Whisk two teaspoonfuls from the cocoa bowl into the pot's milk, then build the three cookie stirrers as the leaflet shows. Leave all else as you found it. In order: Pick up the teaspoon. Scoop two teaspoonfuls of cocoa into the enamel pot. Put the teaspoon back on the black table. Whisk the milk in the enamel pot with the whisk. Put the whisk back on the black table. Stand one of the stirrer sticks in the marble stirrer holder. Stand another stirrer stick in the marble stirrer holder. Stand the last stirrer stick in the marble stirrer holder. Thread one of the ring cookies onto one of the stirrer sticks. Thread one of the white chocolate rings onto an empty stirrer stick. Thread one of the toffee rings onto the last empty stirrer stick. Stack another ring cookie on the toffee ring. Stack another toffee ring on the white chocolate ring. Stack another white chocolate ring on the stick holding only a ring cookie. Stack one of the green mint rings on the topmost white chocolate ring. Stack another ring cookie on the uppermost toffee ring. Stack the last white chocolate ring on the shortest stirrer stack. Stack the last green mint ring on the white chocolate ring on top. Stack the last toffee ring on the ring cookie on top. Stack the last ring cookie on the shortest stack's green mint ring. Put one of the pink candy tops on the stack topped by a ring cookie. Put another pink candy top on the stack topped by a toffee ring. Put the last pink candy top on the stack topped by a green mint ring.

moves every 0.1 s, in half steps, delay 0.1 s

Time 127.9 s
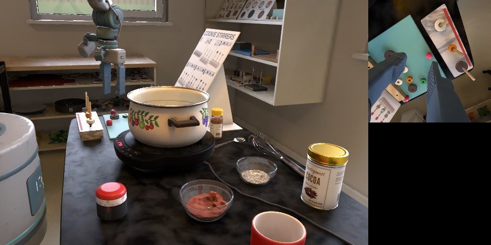C519 R437570522494600503413493550043e412439460

R585564497502514500500
R575562498502512500500
R557550496502508500500
R539534496502506500500
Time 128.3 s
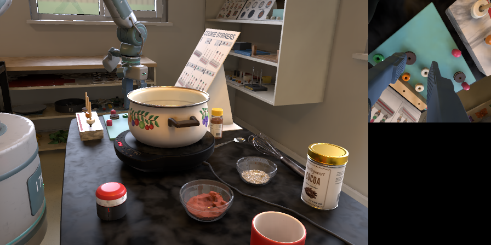C519 R452582521492600504418491557043e422447464

R518516498
R506504499
hold
hold
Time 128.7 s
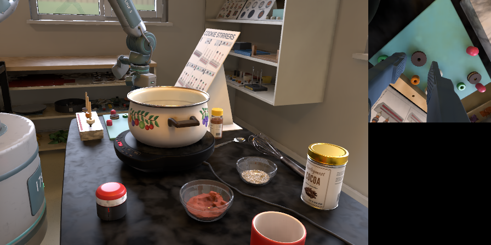C519 R457587521492600505420491559043e426451465

R500514500500500498500
R500532500
R500542500
R500538500
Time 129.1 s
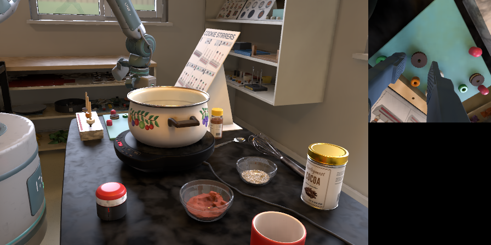C519 R458590521493600505420491559043e427453467

R498530498
R498522498
R498512496
R500502496500500500488
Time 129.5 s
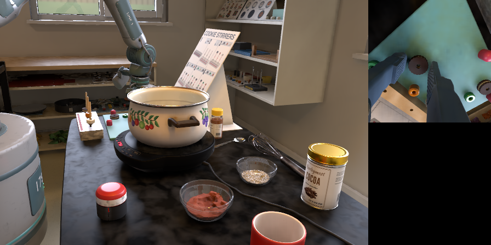C519 R458598521493600505420491559043e429458470

hold
R502498496
hold
hold
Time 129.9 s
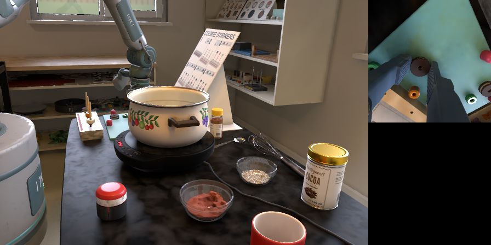C519 R458598521493600505420491559034e429458470

R500498498500500500496
hold
hold
hold
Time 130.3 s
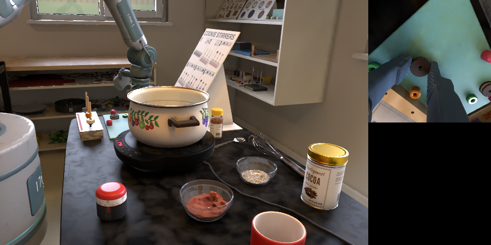C519 R458598521493600505420491559034e429458470

R498480498
R496460498
R484436498502498498500
R466422501500496500500
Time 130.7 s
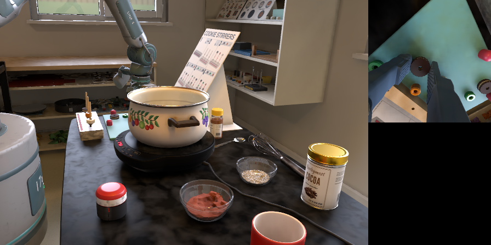C519 R458593521493600505419491559034e427453467

R441414506500492500500
R423418508500488500500
R411424507500486500500
R405430508500484502500
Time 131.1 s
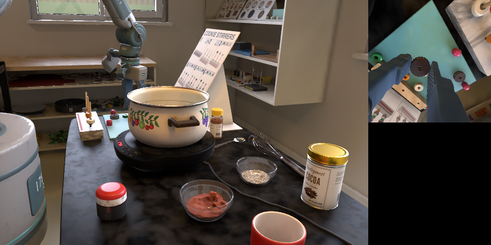C519 R448579522494600505417492554034e419444463

R400436510500484502500
R397444510498484502500
R397456510500484502500
R398470510500484502500
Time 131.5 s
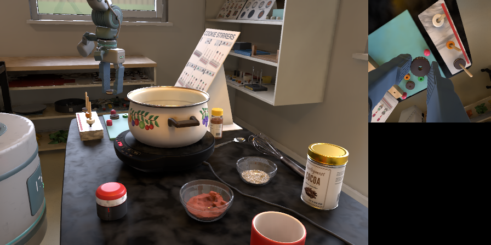C519 R426565525493600504410492544034e403435457

R419486508500488502500
R443496504500492502500
R472500501500496502500
hold
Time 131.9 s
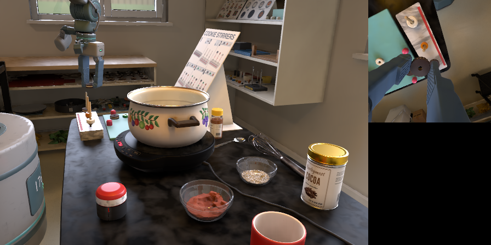C519 R411563526492600503407492537034e397433457

hold
hold
R497508486
R498520476
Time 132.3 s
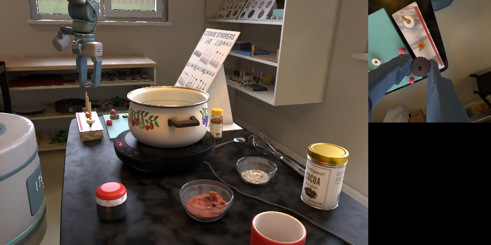C519 R410563526492600503407491536034e397433457

R499526472
R500522476
R500518484
R499516492
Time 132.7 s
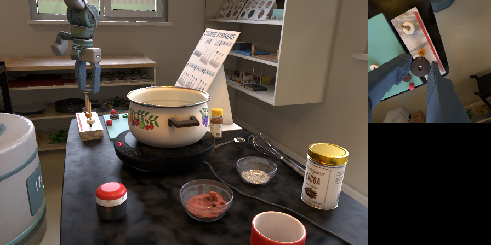C519 R410568522492600503407491536034e398434457

R498516498
R498518498
R498528498
R498540498
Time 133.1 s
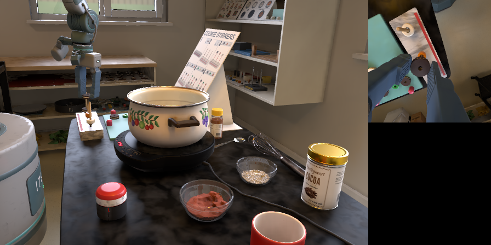C519 R410572521492600503407492536034e399436460

R498550500
R498548500
R498538498
R498524498
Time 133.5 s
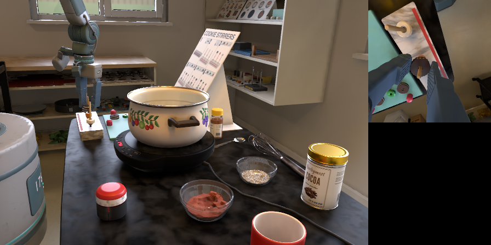C519 R410582522492600503407491536034e400441466

R498512498
hold
hold
hold
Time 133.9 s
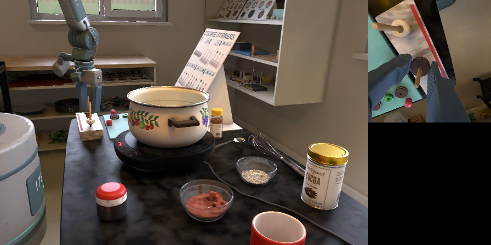C519 R410585522492600503407491536034e401442467

R500500498500500500510
R500500498500500500508
hold
hold
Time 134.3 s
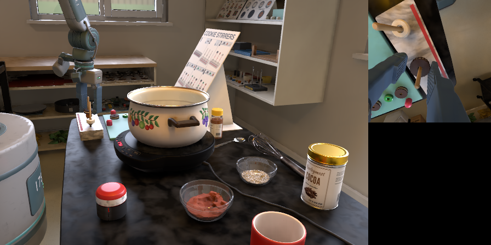C519 R410585522492600503407491536044e401442467

R496486498
R494468497
R494444499
R496420500
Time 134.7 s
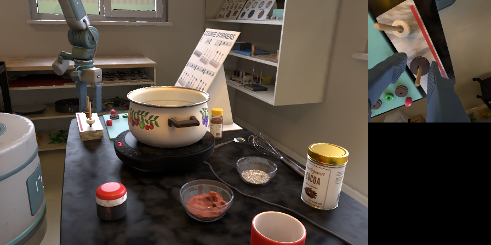C519 R410582522492600503407491536042e399439464

R512410501500504500487
R536414504500514500500
R563440508498524500500
R583474514498532498500
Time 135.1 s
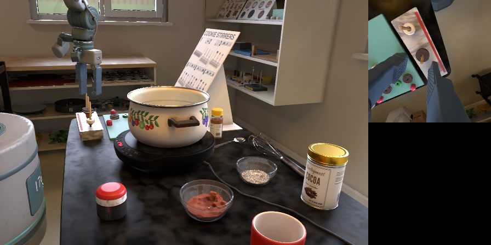C519 R414565522492600504410491542029e400433455

R591504517498536498500
R593524517498538498500
R593536515498538498500
R593546515498536496500
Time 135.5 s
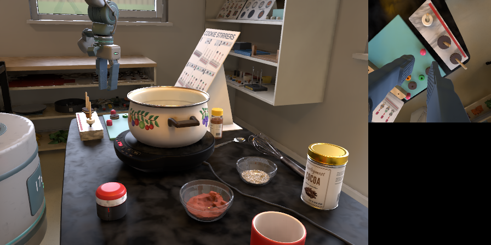C519 R430566526494600504421493561029e407436458

R593552515500536496500
R593556517500536496500
R591554515498536496500
R585552515498534498500
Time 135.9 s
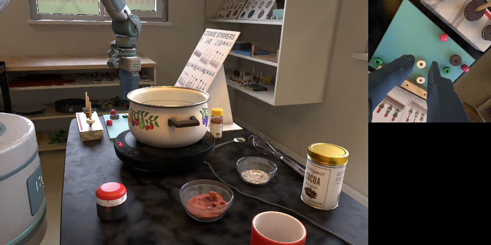C519 R452578530496600504442495581029e421450467

R569544511500528498500
R551534509500522498500
R530520505500512496500
R512508501
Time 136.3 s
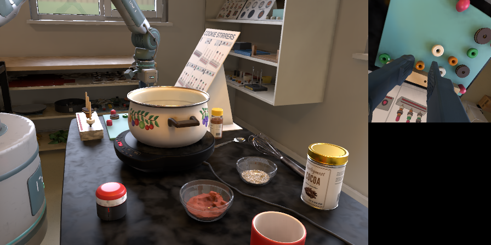C519 R465586532497600503458496591029e428458471

hold
hold
hold
R498500498
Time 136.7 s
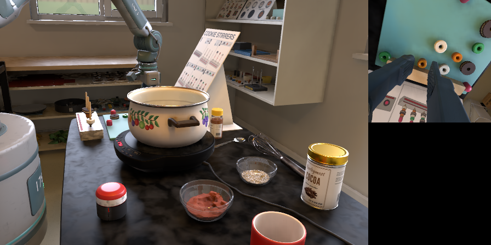C519 R466587533498600503459497591029e428458471

R498504498
R498508498
R498510498502502500500
R498510498
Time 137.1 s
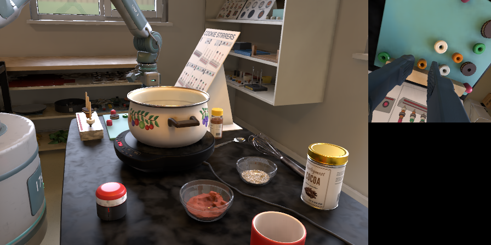C519 R466588533499600503458497591029e428459471

R498508496
R498508498
R500508498
R500510498
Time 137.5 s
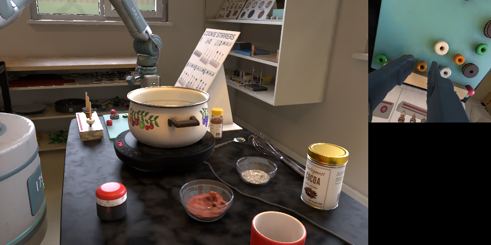C519 R466591532498600504459496591029e428460472

R498510498
R498510498
R498508498
R500508498
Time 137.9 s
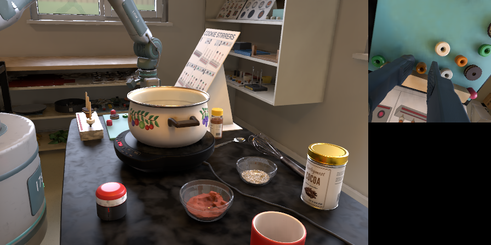C519 R466594532498600504459496591029e429462473

R498508498
R498510498
R498510498
R498508498
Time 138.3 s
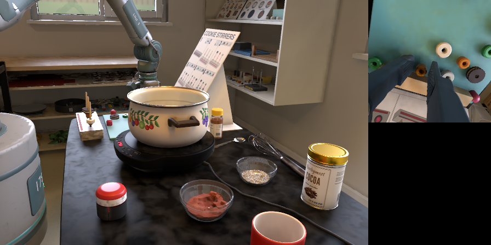C519 R466596532498600504459496591029e430464474

R500504498
hold
hold
hold
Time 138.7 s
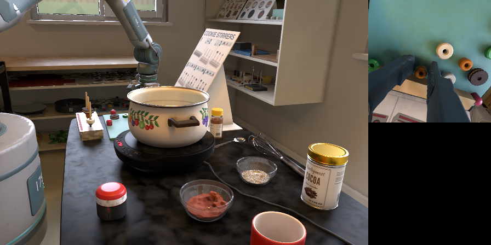C519 R466597532498600504459496591029e430464474

R498500498
R498502498
R498502498
R498498498500500500487
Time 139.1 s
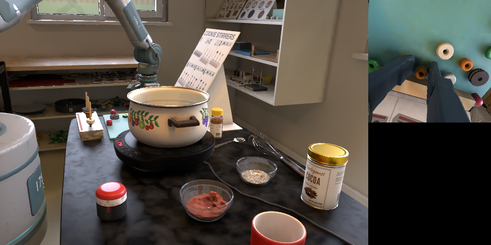C519 R466598532498600504459496591029e430465474

hold
R500496496
hold
R500498496
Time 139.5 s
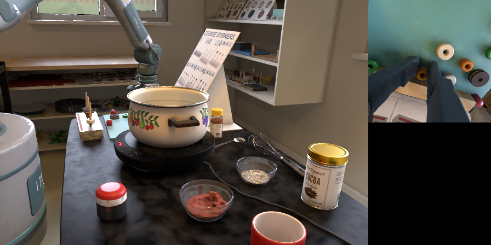C519 R466598532498600504459496591021e430465474

hold
hold
hold
hold
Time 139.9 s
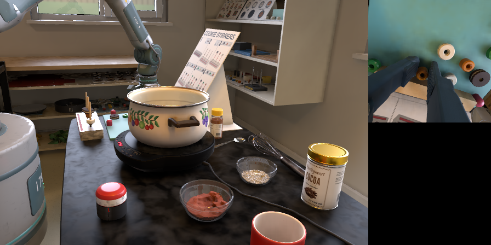C519 R466598532498600504459496591021e430465474

R498482496
R498464496
R489442493
R475430485
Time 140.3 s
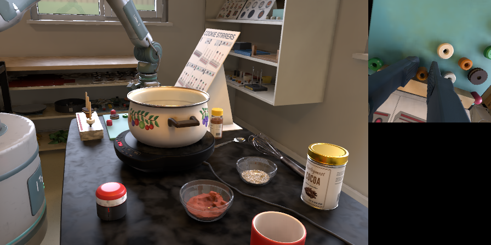C519 R466595532498600504459496591021e430463473

R454424475
R439424464
R426430458
R420434454
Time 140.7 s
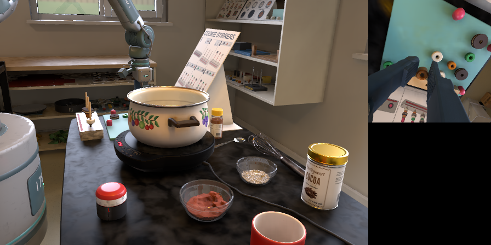C519 R458581528499600504459496591021e422450466

R418442454
R416446451
R413452451
R411458451
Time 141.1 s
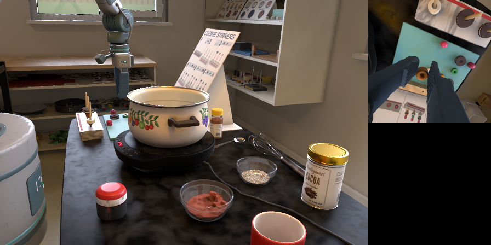C519 R440568518499600504459496591021e408434454

R413468451
R418480454
R435492463
R454498475
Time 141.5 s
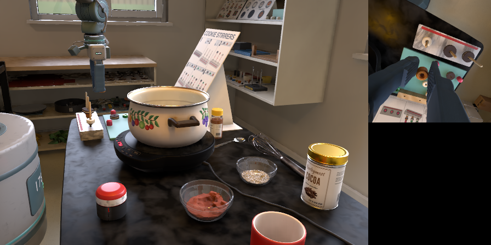C519 R423563508499600504459496591021e399427446

R475500485
hold
hold
hold
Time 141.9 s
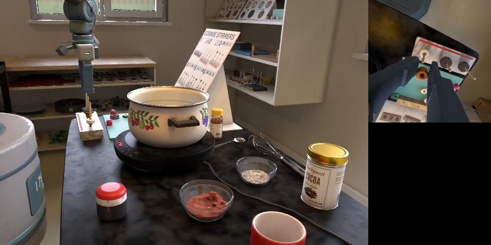C519 R418563506499600504459496591021e398426445

R495514493
R491530489
R493534491
R497524494
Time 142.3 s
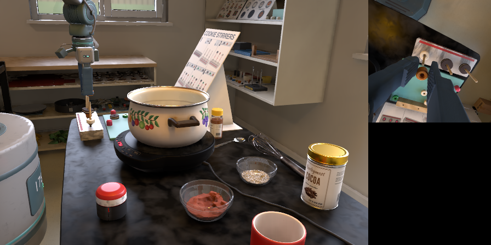C519 R418566505498600503459496591021e398427446

R496518496
R498518498
R498530498
R498542498
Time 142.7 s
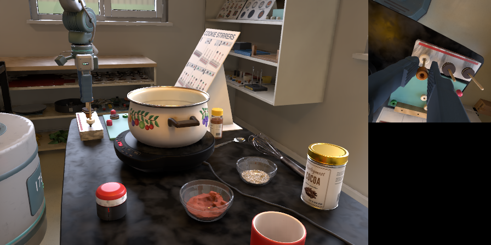C519 R417572505498600503459496591021e400430451

R498552500
R498554500
R498546498
R498532496
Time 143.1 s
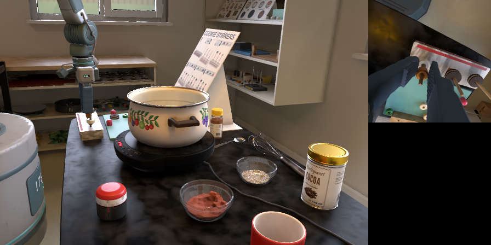C519 R417583505498600503459496591021e403436459

R498514498
hold
hold
R498498498
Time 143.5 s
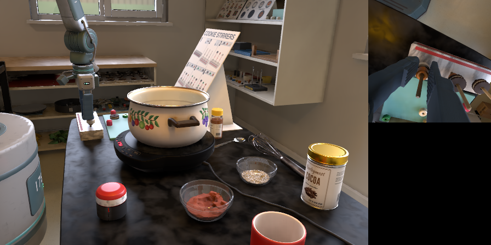C519 R417586505499600504459496591021e403437460

hold
hold
R500498498
R498498498
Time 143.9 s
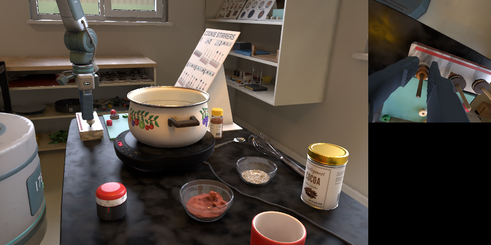C519 R417586505498600504459496591021e403437460

hold
hold
hold
R500498498500500500510
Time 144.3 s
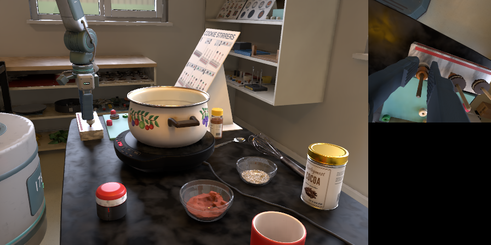C519 R417586505498600504459496591021e403437460

R500498498500500500507
hold
hold
hold
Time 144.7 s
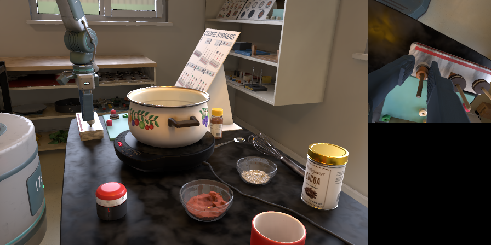C519 R417586505498600503459496591028e403437460

R498486500
R498470500
R498444502
R498420500500500500507
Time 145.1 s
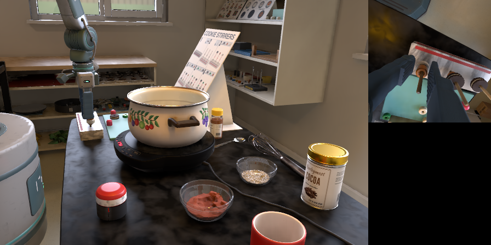C519 R417582505498600503459496591028e401434457

R511412509
R530422525502502500500
R551452547502504502500
R568484563502504502500
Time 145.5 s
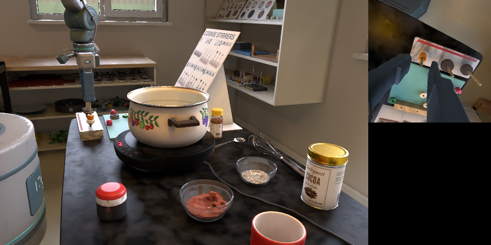C519 R421566509499600505460495592035e401429449

R577512570504504502500
R579526570504506500500
R576534568504506500500
R572542568506506501500
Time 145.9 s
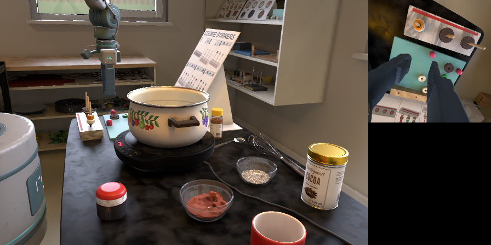C519 R434568522497600506463493593035e408436457

R572546566506504501500
R572546566506504501500
R570546563506504501500
R564546561506506499500
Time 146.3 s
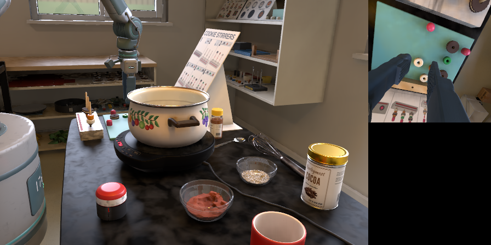C519 R451579537495600509466490594035e421453470

R553540548
R539530534504502498500
R520516518
R507504507
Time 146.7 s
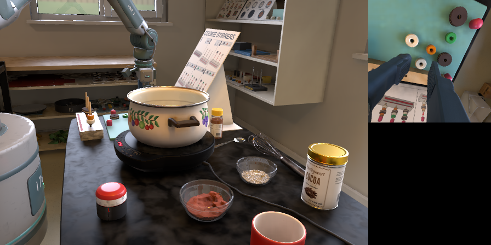C519 R461587547495599511468489594035e426463475

hold
hold
R500500498
R500512498500502500500
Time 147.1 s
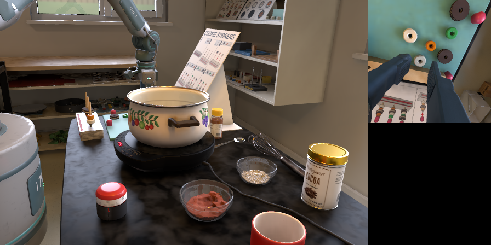C519 R462587547496599511468488594035e426463475

R498526498
R498530498
R498526498502500500500
R500522498
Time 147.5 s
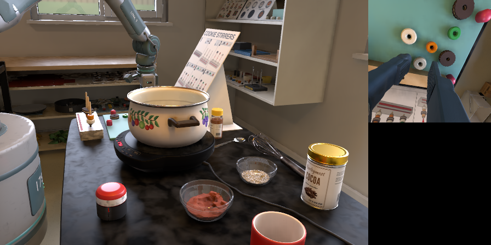C519 R462592547496599511469488594035e427466477

R498522498
R498520498
R498518498
hold
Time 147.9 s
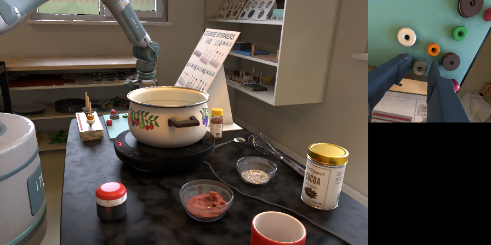C519 R462597547496599512469488594035e428469478

R500502498500500500487
R500498496
R501498494
hold
